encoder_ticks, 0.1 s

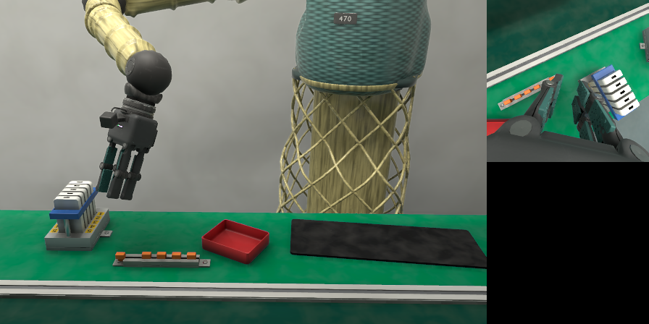R joints 77 54 85 105 53 71 81, 801 -311 892, 40 -15 -91, -37 -93 -1, 29. Torso joints 747. Base. Camera 1420 215 1257, -86 -36 -37, -38 92 0
2926,2664,3013,3237,2654,2855,2969,29,747,0,0,2048

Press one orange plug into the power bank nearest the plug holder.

2920,2617,3017,3223,2642,2927,3086,29,747,0,0,2048
